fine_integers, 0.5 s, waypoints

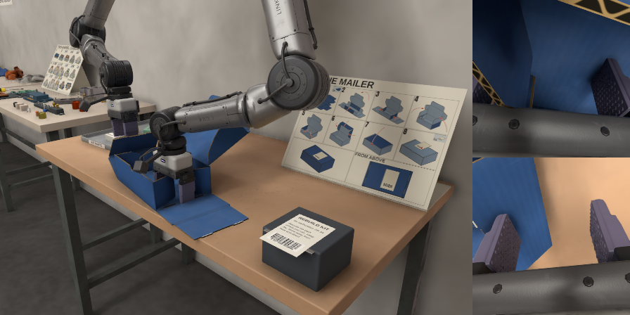R 148 -171 105, 1 10 -100, -8 -99 -10, 72. L 171 97 15, 0 0 -100, -1 -100 0, 93. Base. Camera 658 810 409, -66 -67 -34, -71 70 0
14837,-17145,10482,-30402,1246,-101,7183,17124,9650,1508,-31376,110,-33,9339,0,0,0

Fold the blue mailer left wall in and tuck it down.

15274,-10144,7315,-32742,1333,176,5086,16940,9869,756,-31404,119,-117,9360,11,-22,9
